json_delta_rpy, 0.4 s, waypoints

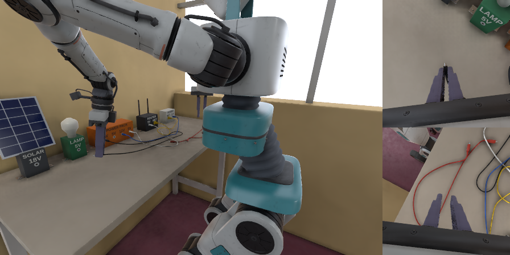R 343 -334 103, -6 16 -98, 94 35 0, 21. L 474 235 64, 12 12 -99, 68 -73 0, 9. Base. Camera -94 585 352, 46 -84 -30, -87 -48 2

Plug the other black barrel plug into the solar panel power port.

{"right": {"position": {"x": 0.0, "y": 0.0, "z": 0.5}, "rotation": {"roll": -0.1, "pitch": 0.0, "yaw": 0.0}}, "left": {"position": {"x": 44.9, "y": 98.6, "z": -2.2}, "rotation": {"roll": 0.3, "pitch": -0.3, "yaw": -34.5}, "grip": 0.00}}
